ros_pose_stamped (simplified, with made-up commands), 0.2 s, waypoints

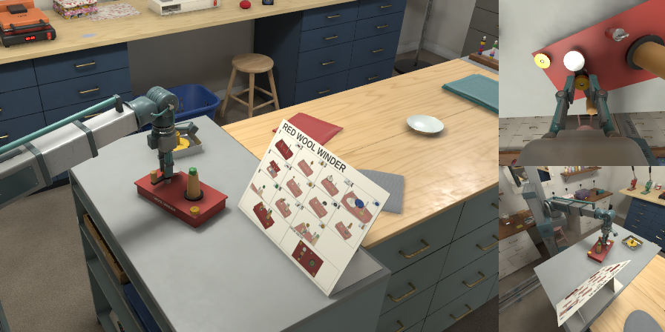R 403 -584 92, 0 0 -100, -94 -33 0, 24. Base. Camera -911 -515 986, 80 -20 -56, -22 -98 4
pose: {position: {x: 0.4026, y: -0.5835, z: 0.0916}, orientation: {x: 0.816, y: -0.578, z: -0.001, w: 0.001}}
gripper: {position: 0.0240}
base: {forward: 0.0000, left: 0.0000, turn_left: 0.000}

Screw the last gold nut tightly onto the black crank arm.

pose: {position: {x: 0.4026, y: -0.5835, z: 0.0917}, orientation: {x: 0.580, y: -0.815, z: -0.001, w: 0.001}}
gripper: {position: 0.0150}
